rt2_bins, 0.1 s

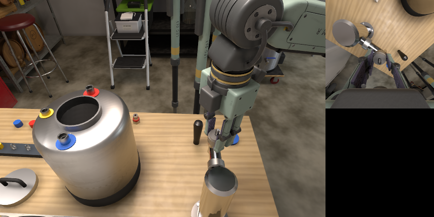R 542 -422 206, 0 0 -100, -100 -7 0, 33. Base. Camera 744 -640 553, -66 31 -69, 46 89 -4

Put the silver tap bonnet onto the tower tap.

0 128 128 128 127 128 130 206 128 128 128
